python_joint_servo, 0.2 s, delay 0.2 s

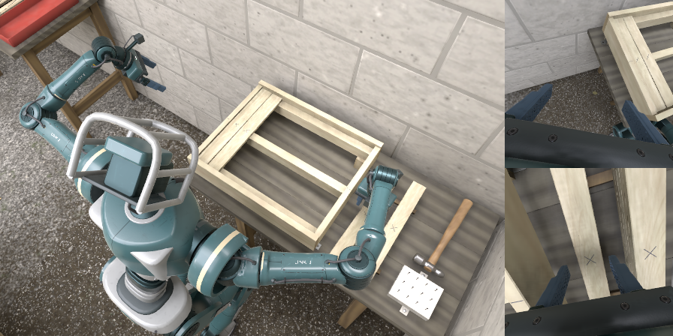R joints 95 59 -104 76 -85 81 18, 517 -420 92, 1 1 -100, -2 -100 -1, 62. L joints 83 92 -56 113 -76 79 -6, 420 390 302, 51 -28 -81, -49 -87 -1, 110. Torso joints 257. Base. Camera -117 -489 1287, 38 34 -86, 60 -79 -5
right.servo_j([1.657, 1.033, -1.810, 1.328, -1.484, 1.413, 0.306])
right.gripper.move(0.062)
left.servo_j([1.457, 1.600, -0.982, 1.971, -1.318, 1.386, -0.096])
left.gripper.move(0.110)
torso.move(0.257)
base.move(0.000, 0.000, 0.000)

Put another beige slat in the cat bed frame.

right.servo_j([1.595, 1.047, -1.822, 1.354, -1.505, 1.341, 0.320])
right.gripper.move(0.059)
